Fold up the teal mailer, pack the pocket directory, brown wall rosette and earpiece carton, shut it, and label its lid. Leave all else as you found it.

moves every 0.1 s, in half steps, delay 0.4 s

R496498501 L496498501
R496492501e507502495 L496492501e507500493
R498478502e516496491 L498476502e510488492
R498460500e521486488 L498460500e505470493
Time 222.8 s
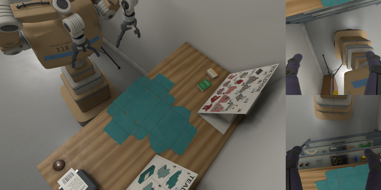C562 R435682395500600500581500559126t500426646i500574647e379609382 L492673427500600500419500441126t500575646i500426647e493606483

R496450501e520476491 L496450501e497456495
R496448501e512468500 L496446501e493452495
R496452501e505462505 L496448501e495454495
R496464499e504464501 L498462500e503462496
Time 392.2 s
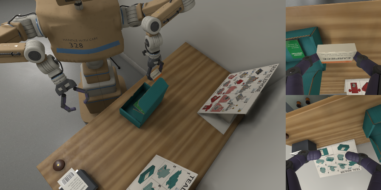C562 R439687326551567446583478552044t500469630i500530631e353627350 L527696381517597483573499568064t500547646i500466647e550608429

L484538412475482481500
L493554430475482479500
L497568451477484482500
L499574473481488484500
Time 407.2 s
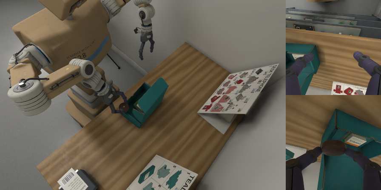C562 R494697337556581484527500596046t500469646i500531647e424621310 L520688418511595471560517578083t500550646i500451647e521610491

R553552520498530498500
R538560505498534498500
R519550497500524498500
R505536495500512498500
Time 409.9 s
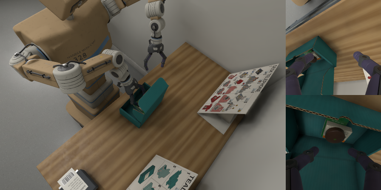C562 R510701348550585483532500595066t500458646i500541647e437623322 L534692394505591459597506524083t500550646i500451647e527616476

R422456415513530496500e399488443 L512498468494562497500
R439438412520544493500e397472463 L512498470494562497500
R454432418522548490500e410470481 L511498474496556497500
R475452449514534492500 L507498485496536497500
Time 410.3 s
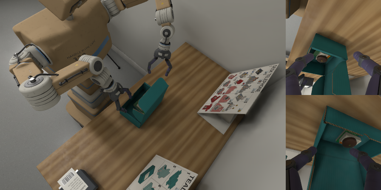C562 R490696334549586486528499596068t500457646i500542647e417621305 L538693386488589457598503479083t500550646i500451647e529619469

R489480482 L501498494
hold
R499498504500500502500
hold
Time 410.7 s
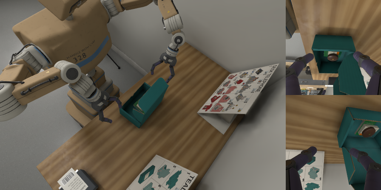C562 R478684316550585483554484582068t500457646i500542647e399616300 L540693380472588463581501441083t500550646i500451647e527620456

hold
hold
hold
R499498504 L497498504
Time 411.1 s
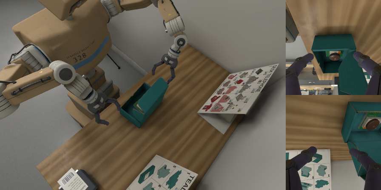C562 R478683316549585483557483581068t500457646i500542647e399616300 L540694380471588463579500439083t500550646i500451647e527620456

hold
hold
hold
hold
Lt500508500i500492500
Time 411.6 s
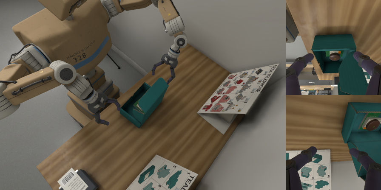C562 R478683316549585483557484581068t500457646i500542647e399616300 L540694380472588463579500439083t500550646i500451647e527620456

Lt500526496i500474496
R500496502 Lt500540489i500457488
Lt500542482i500456483
Lt500527485i500469484
Lt500514490
hold
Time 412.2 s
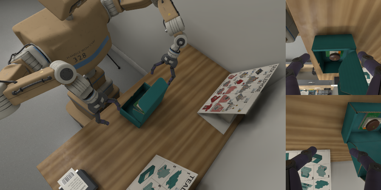C562 R478683316549585483557484581068t500457646i500542647e399616300 L540694380472588463579500439113t500566645i500436646e527620456

hold
Lt500501498
hold
Rt500495501i500505501
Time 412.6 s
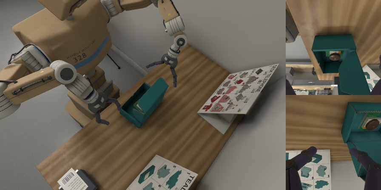C562 R478683316549585483557484581068t500457646i500542647e399616300 L540694380472588463579500439126t500601628i500398629e527620456

Rt500486503i500515502
Rt500476502i500526501
Rt500475499i500527499
hold
Rt500491498i500509498
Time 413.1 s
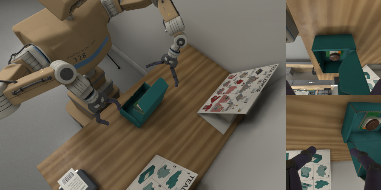C562 R478683316549585483557484581073t500455647i500544648e399616300 L540694380472588463579500439126t500601627i500398629e527620456

Rt500496499
hold
R499494504504502499500t500505500i500495500 L496502499t500494505i500507504
R510480512521512494500t500512500i500489500 L482522485t500488510i500513508
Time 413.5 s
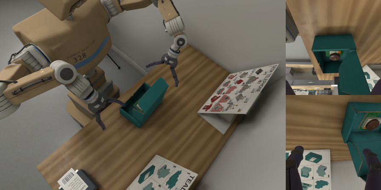C562 R478683316549585483557484581126t500428647i500572648e399616300 L540694380472588463579500439126t500601627i500398629e527620456

R520464522541524489500i500489500 L469546468i500513508
R528454527551530487500t500510499i500490499 L463558457t500498502i500502502
R528454527553532487500t500507499i500490499 L463560457t500493504i500510505
R529454530553532487500t500506500i500490500 L468554466t500497502i500505503
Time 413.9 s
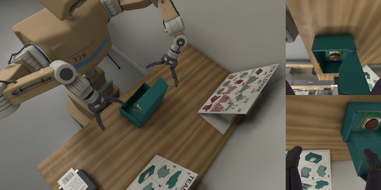C562 R479681317550585486559478577121t500431647i500568647e399616300 L539696379472588463579500439126t500596631i500404632e527621455

R527454529553532487500t500505500i500489500 L476546475t500489506i500517508
R530454526553532487500t500506500i500488499 L484538485t500499500i500502501
R533456522553530489500t500507500i500489496 L491530492t500493504i500512506
R535460519555526498500t500508500i500488490e511516496 L494524497t500502499i500498499
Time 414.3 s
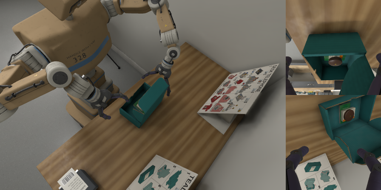C562 R486672323557582506571448548096t500442646i500555647e397619297 L532708370471588463579500439126t500588637i500414638e528629448

R536464513557520508500t500508500i500487485 L496520499t500498502i500505503
R539468507557516512500t500508497i500489488 L496518501
R544470506558516515500t500508493i500497493
R544474504558518515500t500508490i500497497
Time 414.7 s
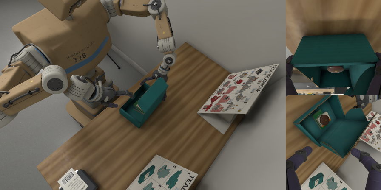C562 R492664327564574521573433513077t500449646i500543645e396622296 L530714367472588463579500439126t500586638i500417640e528633445

R548480505558520515500t500512487i500497499 Lt500493504
R564490508556524514500t500511490
R582502509552528518500t500507499i500495499
R592512511549530519500t500494504i500499500
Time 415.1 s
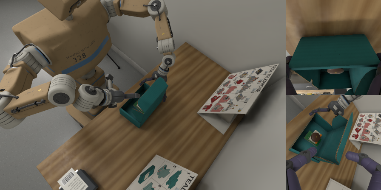C562 R501657329560566545580446472054t500461640i500531631e405626297 L530715367472588462579499439126t500590636i500413638e528634445

R591518513545530518500t500497499
R559512509529520509500t500501496 Li500510505
hold
Rt500500499i500499500
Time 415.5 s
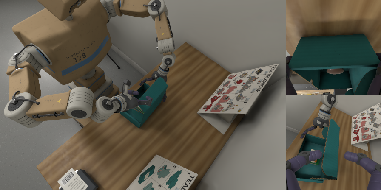C562 R517657331562554557577475441041t500469634i500527630e419632301 L530716367472588462579499439126t500589637i500413638e528634445

Rt500503499i500492497
R500502502500500500500t500502499i500501500
R500516500500502500500
R498530500t500501500
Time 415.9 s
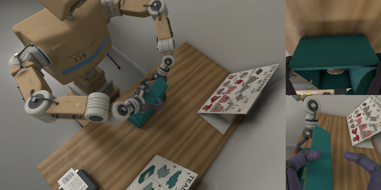C562 R525659332565549558572486432041t500469630i500527630e425635304 L530716367473588462579499439126t500589636i500414638e528634445

R496536499
R493534503
R481532513e481524482
R469532525e469528472
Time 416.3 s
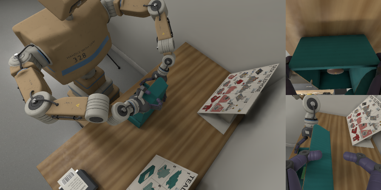C562 R526662332565549558571486431039t500471630i500527630e424638303 L530716367472588462579499439126t500589636i500414638e528634445

R462538528
R467544526
R473548524498500500500
R476550520496500497500
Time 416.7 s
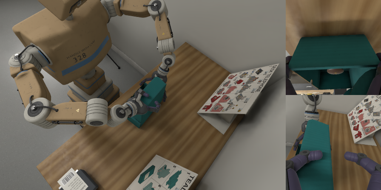C562 R522670334565549557571486431040t500472630i500528630e420643299 L530716367472588462579499439126t500589636i500414638e528634445

R472548521490500490500t500498501
R467542524483500483500
R467536526481498480500
R469536527483498483500t500499501
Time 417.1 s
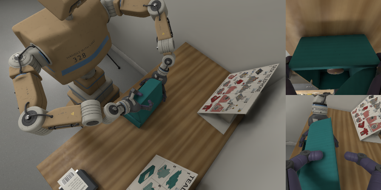C562 R516679339566549557571485431039t500473629i500528630e414651295 L530716367472588462579499439126t500589636i500414638e528634445

R473536524484500485500i500499500
R478534518488500488500t500500501i500498500
R483534515490500490500
R485536514490500490500t500501501
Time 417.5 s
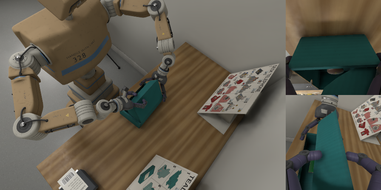C562 R510687344572547551568468434042t500471630i500529630e406658292 L530716367472588462579499439126t500589636i500414638e528634445

R488538512490500490500i500497500e488522500
R490540510488500490500t500502500
R490540510483500483500t500499500
R490538508480500478500t500505498i500490497
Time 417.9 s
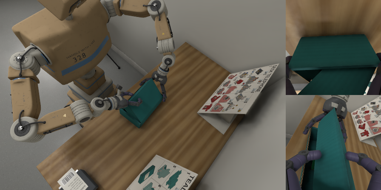C562 R506694347576545547565457437044t500469631i500530631e402664291 L530716367472588462579499439126t500589636i500414638e528634445

R495524505484500485500t500510496i500483493 L497510504
Rt500513495i500480491
Rt500510496i500483493
Rt500508497i500489497
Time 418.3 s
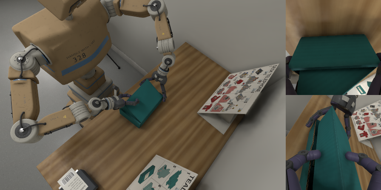C562 R503701349581541543559443442045t500468631i500529631e398670291 L530716367472588462579499439126t500589636i500414638e528634445

R498500502t500504499i500495500
Rt500502500i500498501
Rt500501500i500499501
Rt500500499i500500501
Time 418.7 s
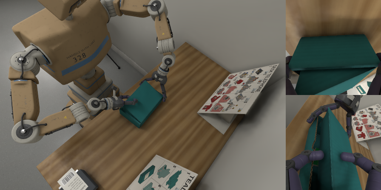C562 R504703349582540541558440444029t500474629i500520628e398671291 L530716367472588462579499439126t500589636i500414638e528634445

R499500504503498505500t500501500
R492506513512494512500t500501500i500500499
R486510520517494519500t500499500i500501499
R487510518519496520500t500497500i500502499
